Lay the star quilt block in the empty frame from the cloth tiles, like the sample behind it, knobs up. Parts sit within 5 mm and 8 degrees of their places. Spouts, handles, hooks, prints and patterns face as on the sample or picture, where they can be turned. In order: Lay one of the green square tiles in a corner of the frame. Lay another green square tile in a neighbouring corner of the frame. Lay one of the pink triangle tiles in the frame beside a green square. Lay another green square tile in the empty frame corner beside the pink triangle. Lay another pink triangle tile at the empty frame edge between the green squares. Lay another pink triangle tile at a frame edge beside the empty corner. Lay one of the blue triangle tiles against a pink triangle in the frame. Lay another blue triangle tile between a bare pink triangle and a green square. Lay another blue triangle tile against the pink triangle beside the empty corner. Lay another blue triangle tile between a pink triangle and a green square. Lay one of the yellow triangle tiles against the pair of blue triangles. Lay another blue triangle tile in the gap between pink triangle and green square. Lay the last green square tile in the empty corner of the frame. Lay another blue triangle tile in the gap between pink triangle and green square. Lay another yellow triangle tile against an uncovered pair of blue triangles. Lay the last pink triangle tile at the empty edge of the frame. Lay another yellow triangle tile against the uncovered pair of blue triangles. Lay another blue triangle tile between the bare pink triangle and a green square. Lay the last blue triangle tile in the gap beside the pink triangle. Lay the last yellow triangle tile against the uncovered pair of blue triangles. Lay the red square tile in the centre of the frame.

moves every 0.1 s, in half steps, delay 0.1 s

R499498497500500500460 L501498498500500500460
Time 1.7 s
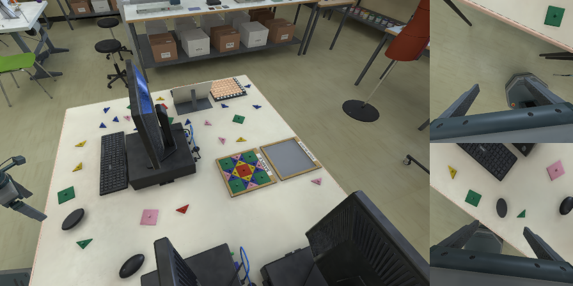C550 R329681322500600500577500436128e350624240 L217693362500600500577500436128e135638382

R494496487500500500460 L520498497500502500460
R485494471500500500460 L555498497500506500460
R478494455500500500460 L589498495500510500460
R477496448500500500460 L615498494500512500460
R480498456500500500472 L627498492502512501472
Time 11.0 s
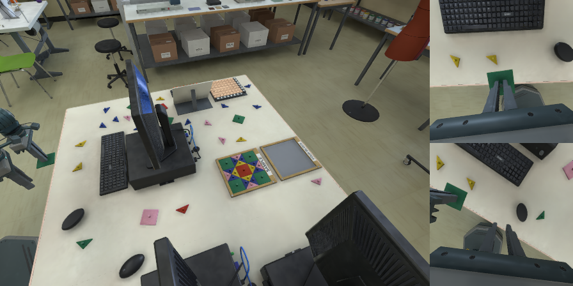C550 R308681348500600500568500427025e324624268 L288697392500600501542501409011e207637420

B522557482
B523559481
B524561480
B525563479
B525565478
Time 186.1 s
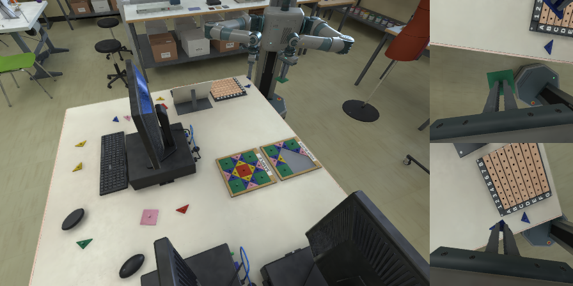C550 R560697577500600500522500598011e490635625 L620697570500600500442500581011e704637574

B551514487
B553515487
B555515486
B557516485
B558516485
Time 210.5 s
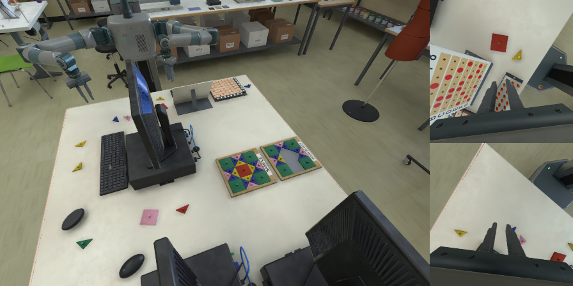C550 R294697504501600501566499575026e217636540 L416697565501600500416501555026e487638610

B501492502
B501496501
hold
hold
hold
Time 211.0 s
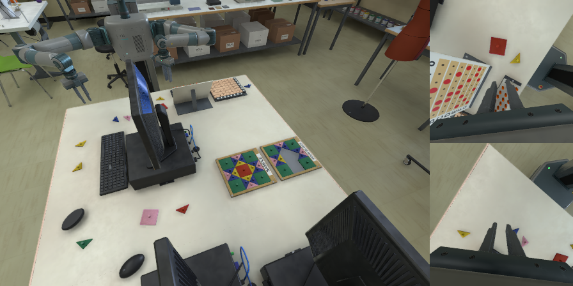C550 R292697502501600501566499575026e215636539 L413697564501600500416501555026e485638609

hold
R497500469500502500500 L473498481
R493504433 L443498457500502500500
R492514403500504500500 L415500436500504500500
R490526391500504500500 L399502423
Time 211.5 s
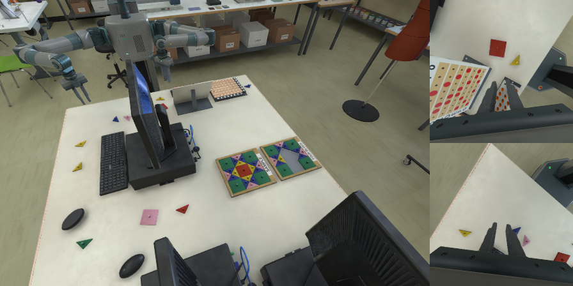C550 R292697496501600501567499575026e218637536 L408697560501600500416501555026e479637601

R488536391497506501500 L393506421500504500500
R488544395497506501500 L391512420
R489552398 L393522421497504501500e402512409
R490560402497504501500 L393532421e401512418
R491566405497504501500 L397540423497504501500e400520426
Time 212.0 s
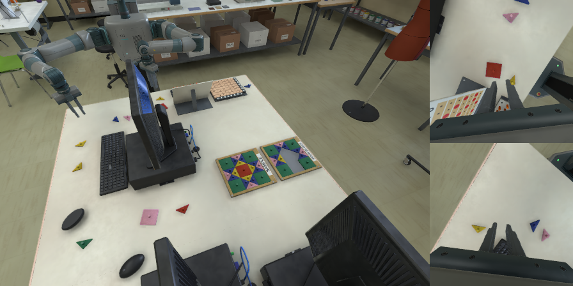C550 R289706473501600501569498572026e228641530 L386700543501600501418500557026e458639580

R490572408497506501500e562530466 L399546423
R491576411e568528468 L400552424497504501500
R492576414497504501500e573530470 L402556425497504501500
R495574423497504501500 L405566428497504501500
R495568434497504501500 L407570429497504501500
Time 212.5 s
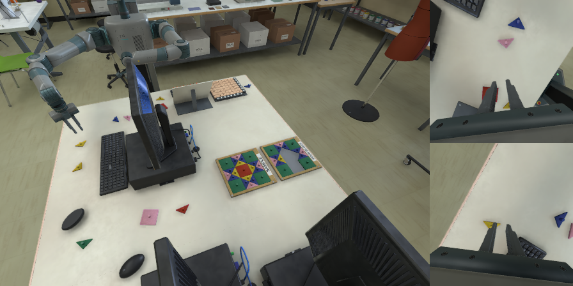C550 R287722454501600501571499570026e241648523 L364710527501600501419500559026e436644566

R497546456 L408574431
L412574433497504501500
L422570441
L435560450497504501500
L458540469
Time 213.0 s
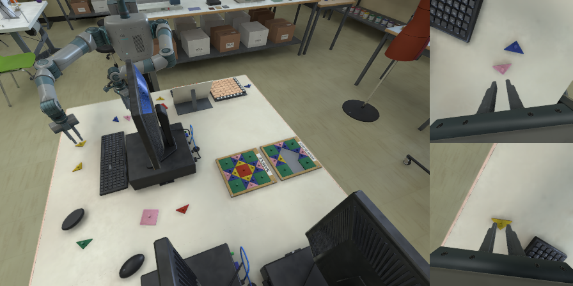C550 R287730446500600501573499569026e247651521 L345726512500600501421500561026e414654560

L482520485
hold
hold
hold
hold
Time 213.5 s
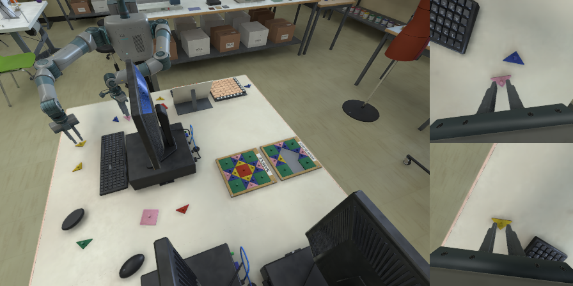C550 R287730446500600500573500569026e247651521 L342730509500600500422500562026e410656559

hold
hold
R505496504
hold
hold
hold
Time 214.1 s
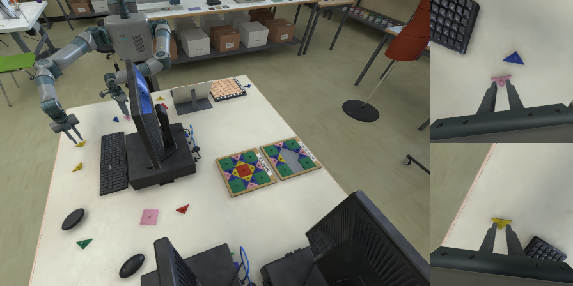C550 R287730446500600500573500569026e247651521 L342730509500600500422500562026e411656559

hold
R499514504498502499500 L503514503
R499528504 L502528505
R497536503 L502536505
R499530502 L501530503
R501518503 L501518503
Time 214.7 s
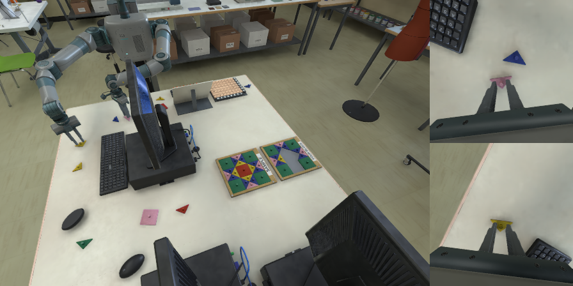C550 R287735446501600500573500568026e247654522 L342735509500600500422500562026e411659560

hold
hold
hold
R499498502499500502481 L501498503500500500480
hold
hold
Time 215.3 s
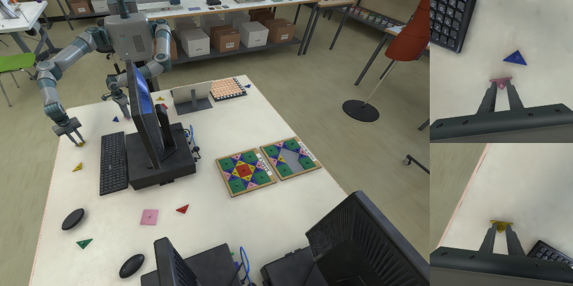C550 R287736446500600500573500568026e247654522 L342736509500600500422500562011e410660560

hold
hold
hold
hold
R501496503500500500496
hold
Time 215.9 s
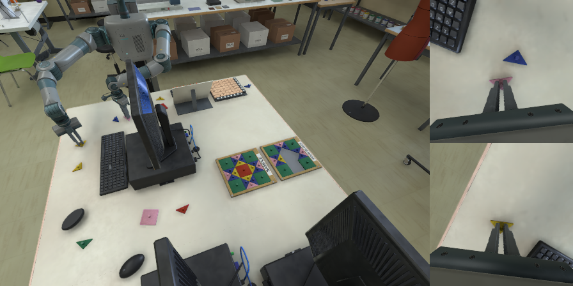C550 R287736446500600500573500568011e248654522 L342736509500600500422500562011e410660560

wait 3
R502472505500498500500 L501474503500498500500
R503444508500494500500 L502446505500494500500
R511406515500482500500 L505412515500484500500e512450496
R524386528500472500500 L508392529500476500500e520436497
R543380546500464500500 L514388548500470500500
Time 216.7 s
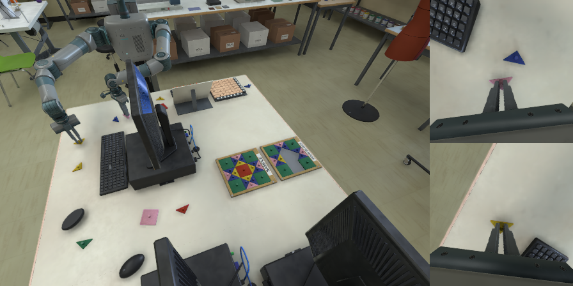C550 R288727447500600499569500572011e245649522 L342727510500600500418500558011e413653559

R558386562500460500500 L518392565500468500500
R571402578502458501500e489454507 L525406582502466501500
R580418588502458501500e497460503 L530418597502466501500
R587436597502460501500e504470500 L533432606502466501500
R592450601503460499500e509476499 L536446614502466501500
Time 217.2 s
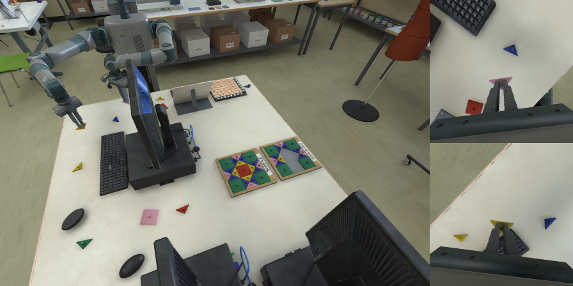C550 R301705461500600499545501589011e241639523 L347706525500600499407500537011e425641562

R595462604503460499500 L537458619503466499500
R595468604503458499500 L537468623503466499500
R596476607502458501500 L536474625503466499500
R598480608502458501500 L537480627502466501500
R600486608502460501500 L537486627502466501500
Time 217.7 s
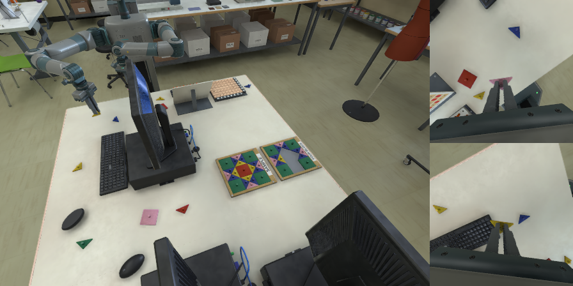C550 R320698483500600499517501599011e246635522 L354698550500600499401500513011e438636567

R599490606503460499500 L538490626504464501500
R588494595501460498500 L535494616504464501500
R572496581501462498500 L530496601503468499500
R546498554500472500500 L520500567503478499500
R524498528 L510500536503488499500
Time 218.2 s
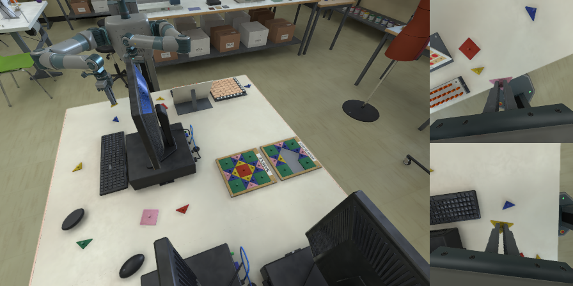C550 R339697502500600499488501599011e256635519 L361697573500600499401500488011e445633572

hold
hold
hold
hold
B500501500
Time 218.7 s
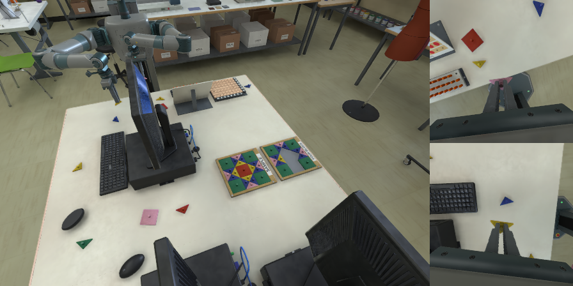C550 R341697504500600500484500599011e257635519 L362697576500600500401500485011e446634572

B499503499
B498507498
R501496503500500500500 B498511497
B497515495
B496519494
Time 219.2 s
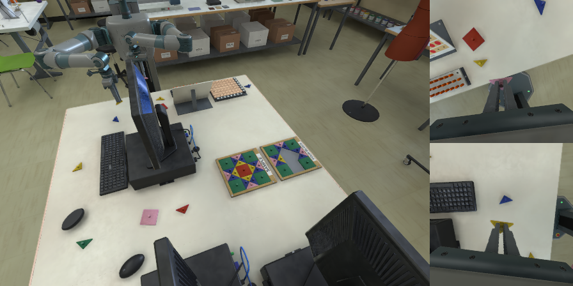C550 R343697506500600500485500599011e259635522 L365697578500600500401500486011e449634573

B495523493
L500498504 B495526493
B494529491
B493533490
B493537489
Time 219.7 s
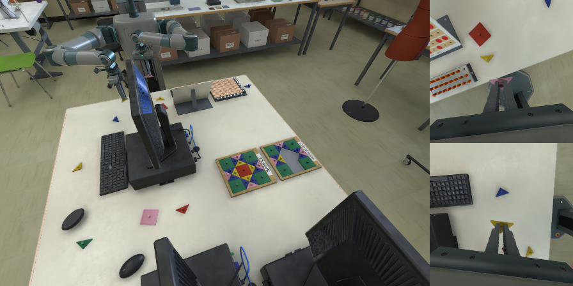C550 R351697514500600500488500599011e268635532 L375697584500600500401500489011e459634577

B492540488
R503498503 B491543487
B491546487
B491549486
B490552484
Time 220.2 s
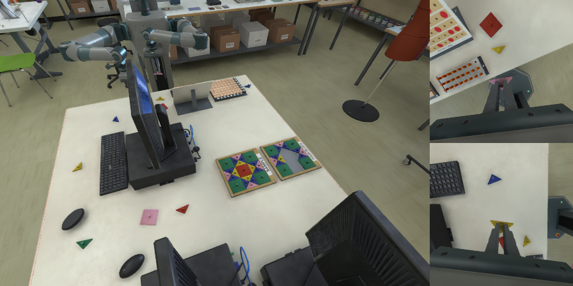C550 R364697525500600500493500600011e283635547 L392697595500600500400500494011e475634583

B489555483
B488558483
B488560483
B488562482
B488564481
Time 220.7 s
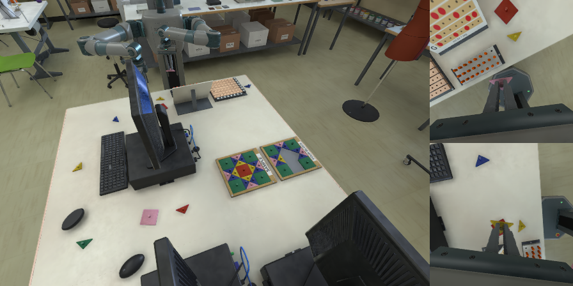C550 R383697540500600500499500600011e303635567 L415697607500600500400500500011e498634590

B487566480
B487568480
B487570479
B486571479
B486572478
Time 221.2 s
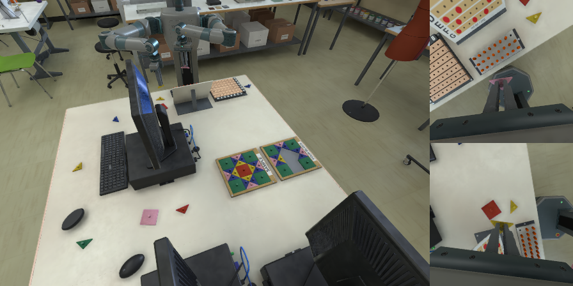C550 R406697554500600500507500600011e328635588 L443697619500600500400500508011e524634596

B486574478
B486575478
B486575478
B486575478
B485576477
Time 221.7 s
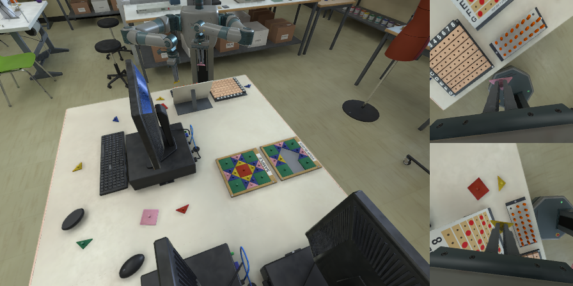C550 R433697569500600500515500599011e358635609 L475697630500600500401500516011e554634601

B485576477
B485576477
B486576478
B486575478
B486574478
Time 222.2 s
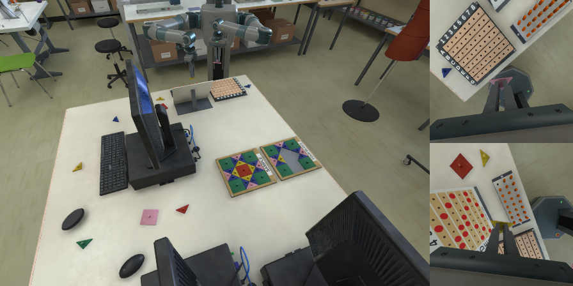C550 R460697581500600500523500597011e389635627 L508697639500600500403500524011e584634603

B486573478
B486573478
B486572479
B486570480
B487568480
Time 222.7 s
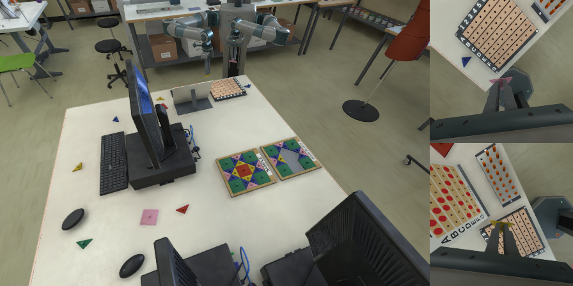C550 R488697591500600500531500595011e421635642 L540697645500600500405500532011e613634602

B487566480
B488565480
B488563481
B488560482
B488557483
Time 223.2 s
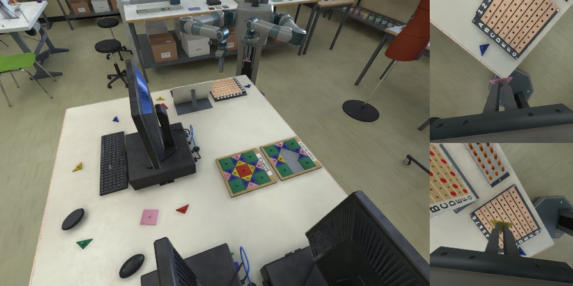C550 R513697597500600500538500593011e449635654 L569697647500600500408500539011e638634600

B489555484
B490553485
B491550485
B491546486
B491543487
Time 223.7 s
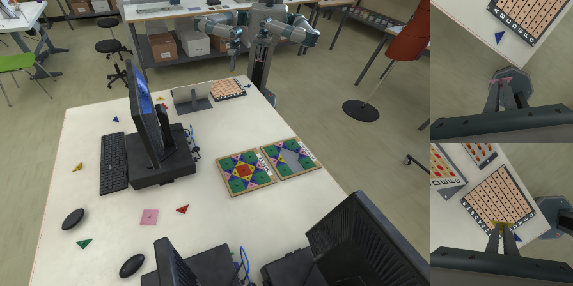C550 R533697601500600500543500590011e473635661 L592697648500600500410500544011e658634597

B492540488
B493537489
B493534490
B493530491
B494526492
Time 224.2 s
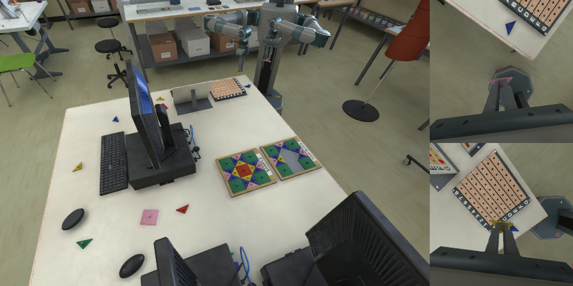C550 R548697603500600500547500588011e490635666 L608697647500600500412500548011e672634594

B496523494
B496519494
B497515495
B498511497
B499508498
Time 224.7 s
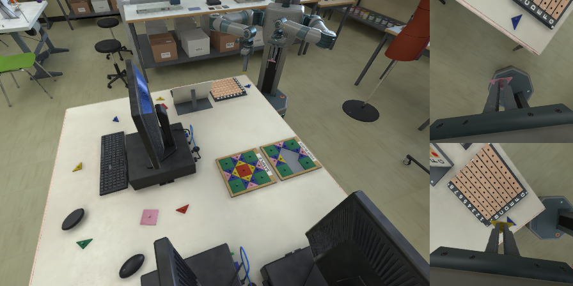C550 R555697604500600500548500588011e498635667 L616697647500600500413500549011e679634592

B499504499
B501502499
B504502500
B509503500
B515505500
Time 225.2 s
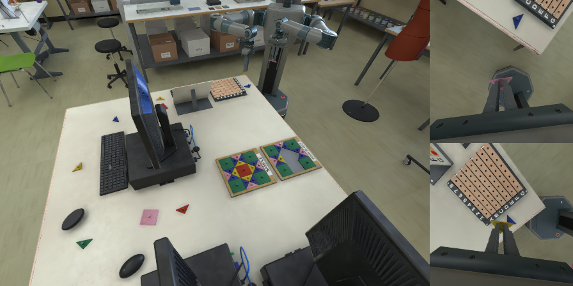C550 R555697602500600499548500587011e499635666 L617697646500600500413500549011e680634590

B520507499
B524509499
B528510499
B532511499
B536512498
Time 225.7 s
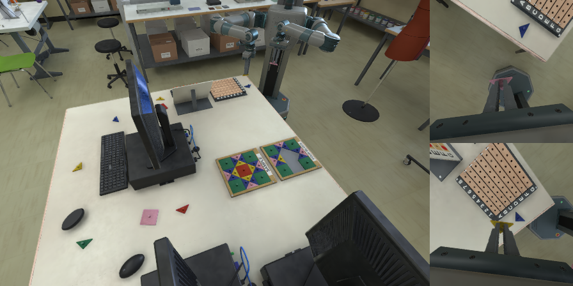C550 R555697588500600500549500587011e499635652 L617697631500600500413500550011e680634575

B540514498
B544516498
B547517499
B550517499
B552518498
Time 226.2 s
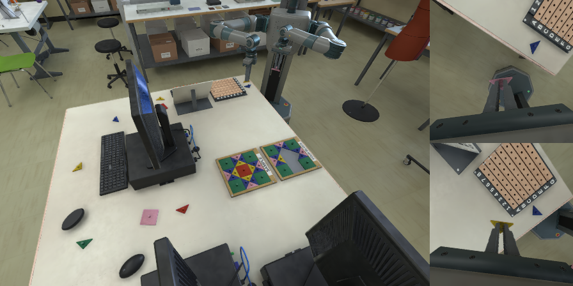C550 R555697563500600500549500587011e499635627 L617697606500600500413500550011e680634550

B554519498
B556520498
B558521498
B559521498
B560521498
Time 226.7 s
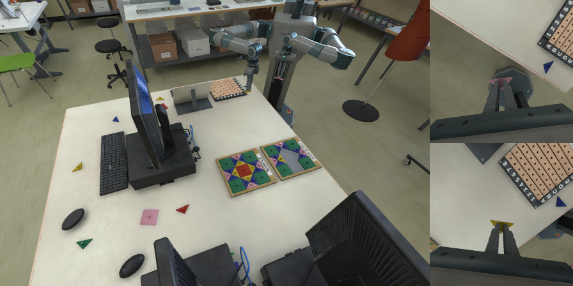C550 R554697532500600500550500587011e499635596 L616697574500600500414500551011e679634517

B560521498
B559521498
B559521498
B558520498
B557520498
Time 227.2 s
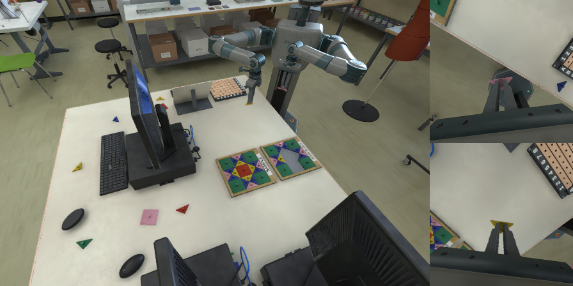C550 R554697499500600500551500586011e499635564 L616697540500600500414500552011e678634483

B555519498
B553519498
B551518498
B548517498
B545516498
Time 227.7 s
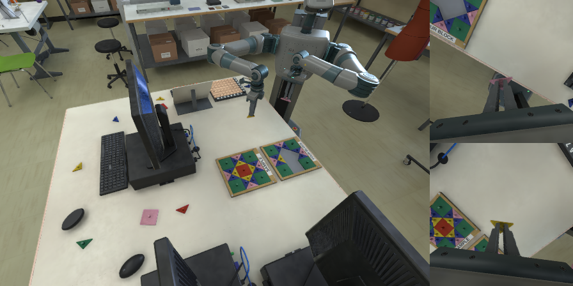C550 R552697470500600500551500586011e498635535 L615697511500600500415500552011e676634453

B542515499
L501498503 B538513499
B534512499
B530510499
B526509499
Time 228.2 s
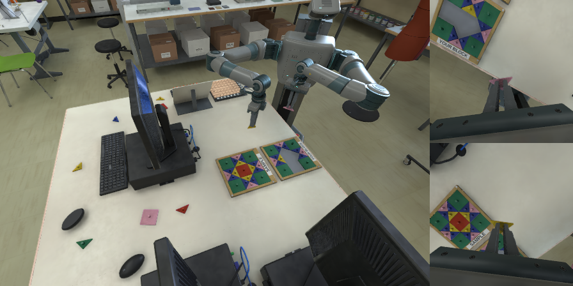C550 R552697449500600500552500586011e498635515 L614697490500600500415500553011e675633432

B521507499
B516506499
B511504500
B507503500
hold
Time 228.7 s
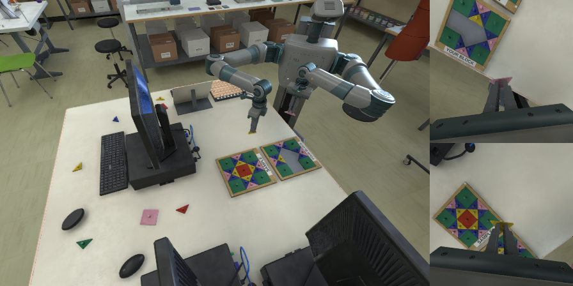C550 R551697441500600500552500586011e497635507 L614697481500600500415500553011e675633424

hold
hold
R536498496500488500500
R573500489500476500500
R610502481500466500500
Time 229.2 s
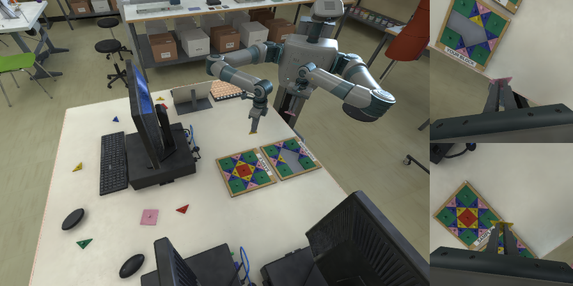C550 R556697440500600500547500588011e500635504 L614697481500600500415500553011e675634424

R630504478499464502500
R641508478500462500500
R643512479500462500500
R643518479501462498500
R641526478498464499500e597510425
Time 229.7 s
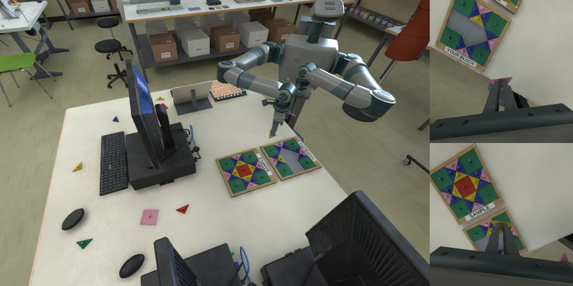C550 R584699435500600500521500598011e517636486 L614697481500600500415500553011e675634424

R638536479498464499500
R634546480498464499500
R625560481498462499500
R615576484498462499500
R593590486498462499500
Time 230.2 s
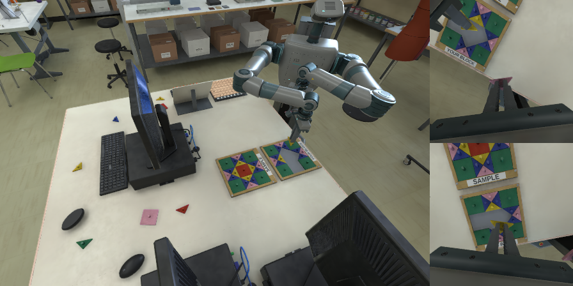C550 R611710431500600500494500600011e538641473 L614697481500600500415500553011e675634424

R570596490498464499500
R543592495499464497500
R522580500499466497500
R508560501498472499500
R502544501500482500500
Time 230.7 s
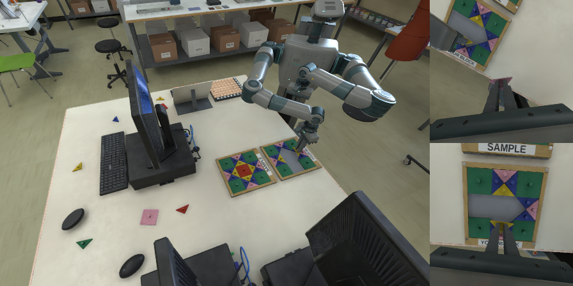C550 R621728429500600499470501595011e546652470 L614697481500600500415500553011e675634424

R501524503
hold
hold
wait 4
R497498501
hold
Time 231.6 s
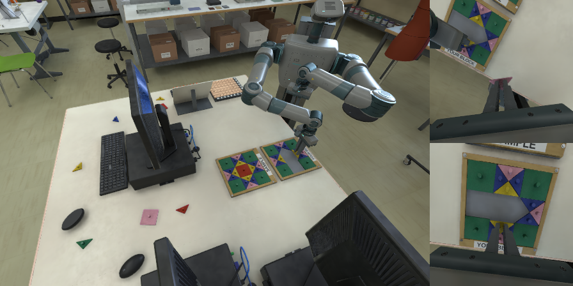C550 R621732429500600500466500594011e547654470 L614697481500600500415500553011e675634424

hold
hold
hold
R499508502
R501518503
R503520503
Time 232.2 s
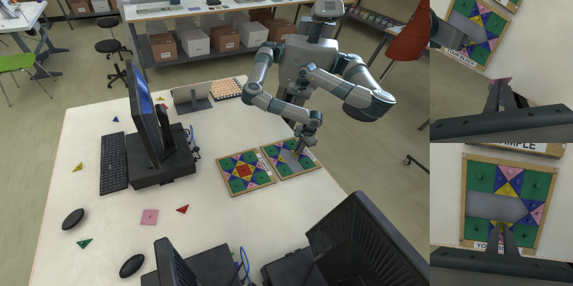C550 R620733429500600500466500594011e546655470 L614697481500600500415500553011e675634424

R505514504
R505506504
hold
hold
R503500503
R505500504
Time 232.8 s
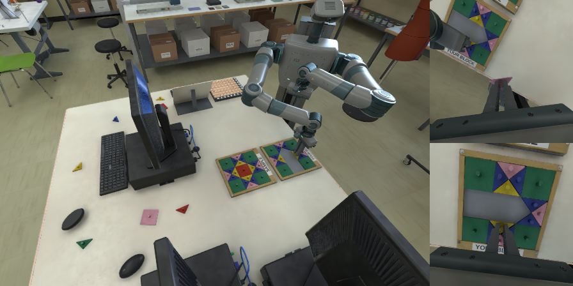C550 R621735429500600500466500594011e547656470 L614697481500600500415500553011e675634424

hold
hold
hold
hold
R501500503500500500510
R501500503500500500506
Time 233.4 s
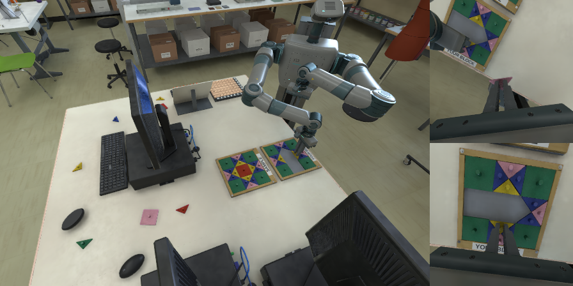C550 R621735430500600500466500594016e547656470 L614697481500600500415500553011e675634424

hold
hold
R499484502
R497460501
R482436497
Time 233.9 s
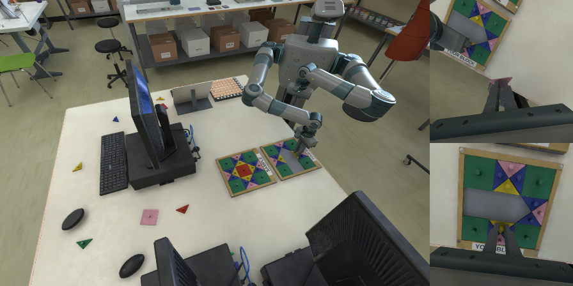C550 R622734430500600500466500594017e547655469 L614697481500600500415500553011e675634424

R453422493
R421426489500500500509
R395444484
R379464482
R371480479
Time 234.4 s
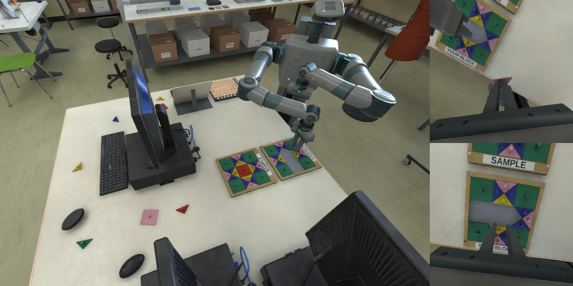C550 R608721427500600500466500594026e535647474 L614697481500600500415500553011e675634424

R369490478 L502498484500494500500
R369496478 L502498449500484500500
R371498479 L505500414500474500500
R372498477 L504500386500468500500
R372498477 L507502374500466500500
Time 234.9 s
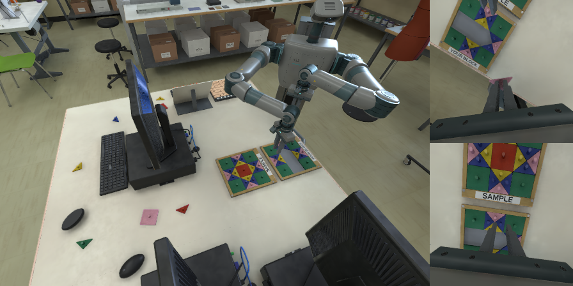C550 R581719422501600500466500594026e519647484 L614697472500600501410500544011e684635422

R372498477 L505504367497466501500
R371498479 L505508367497466501500
R369498478 L505512367497466501500
R369498478 L505518367498466499500
R371498479 L507524368498466499500
